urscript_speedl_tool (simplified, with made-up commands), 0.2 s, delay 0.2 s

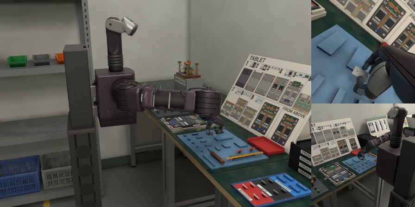R 253 532 1279, -3 99 10, 96 0 29, 8, tips 15 24 91, 15 53 92, 6 37 58, -8 34 52, -18 33 47. Base. Camera 565, -1 28 96, 100 2 0

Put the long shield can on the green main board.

speedl(in_tool([0.224, 0.066, 0.026, 0.00, 0.00, 0.00]), a=5)
rq_move(237)
set_thumb([0.000, 0.000, 0.000])
set_index([0.000, 0.000, 0.000])
set_middle([0.000, 0.000, 0.000])
set_ring([0.000, 0.000, 0.000])
set_little([0.000, 0.000, 0.000])
set_base([0.000, 0.000, 0.00])
